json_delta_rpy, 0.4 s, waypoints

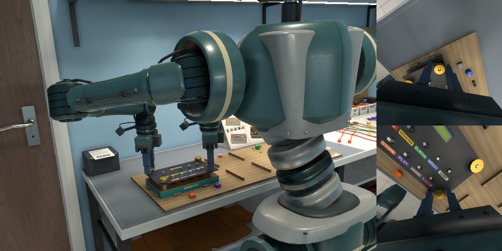R 341 25 73, 0 0 -100, 85 -52 0, 33. L 435 206 74, 0 0 -100, 79 -62 0, 33. Base. Camera -488 539 448, 86 -45 -24, -48 -88 -6

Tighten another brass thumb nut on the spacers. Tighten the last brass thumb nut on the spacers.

{"right": {"position": {"x": 0.4, "y": 0.1, "z": -0.8}, "rotation": {"roll": 0.0, "pitch": 0.1, "yaw": 12.6}, "grip": 0.00}, "left": {"rotation": {"roll": 0.1, "pitch": -0.1, "yaw": 12.6}, "grip": 0.00}, "base": {"forward": 0.3, "left": 0.0, "turn_left": 0.0}}
